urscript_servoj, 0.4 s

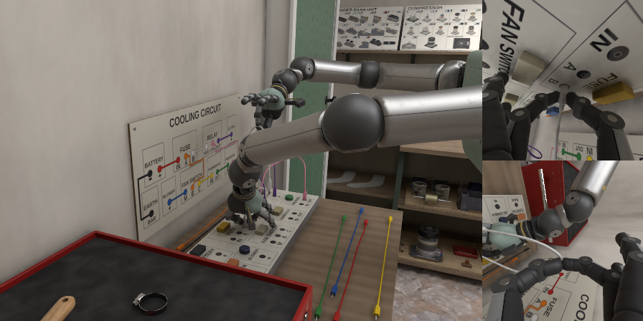R joints 89 34 -83 86 -35 28 74, 641 58 332, 11 90 -41, 5 41 91, 0, tips 0 -9 128, 23 77 145, 0 6 131, -23 77 145. L joints 88 27 -112 71 -35 20 -12, 675 57 53, 15 -55 -82, 92 39 -9, 3, tips 0 12 143, 23 -79 145, 0 -9 146, -23 -81 144. Torso joints 725. Base. Camera 381 1023 544, 29 -91 -29, -95 -30 1
servoj([1.5518, 0.6003, -1.4530, 1.5037, -0.6063, 0.4843, 1.2982]) # right
rq_move(255) # right
set_thumb([0.000, -0.009, 0.128]) # right
set_index([0.023, 0.077, 0.145]) # right
set_middle([0.000, 0.006, 0.131]) # right
set_ring([-0.023, 0.077, 0.145]) # right
servoj([1.5309, 0.4713, -1.9577, 1.2416, -0.6080, 0.3572, -0.2112]) # left
rq_move(249) # left
set_thumb([0.000, 0.012, 0.143]) # left
set_index([0.023, -0.079, 0.145]) # left
set_middle([0.000, -0.009, 0.146]) # left
set_ring([-0.023, -0.081, 0.144]) # left
set_torso([0.725])
set_base([0.000, 0.000, 0.0000])

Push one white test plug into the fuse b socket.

servoj([1.5535, 0.6013, -1.4517, 1.5070, -0.6075, 0.4828, 1.3004]) # right
set_thumb([0.000, -0.002, 0.124]) # right
set_index([0.023, 0.078, 0.145]) # right
set_middle([0.000, -0.007, 0.123]) # right
set_ring([-0.023, 0.078, 0.145]) # right
servoj([1.5409, 0.4735, -1.9551, 1.2537, -0.6270, 0.3517, -0.2036]) # left
rq_move(255) # left
set_thumb([0.000, -0.010, 0.131]) # left
set_index([0.023, -0.078, 0.145]) # left
set_middle([0.000, 0.027, 0.122]) # left
set_base([0.000, 0.000, 0.0002])
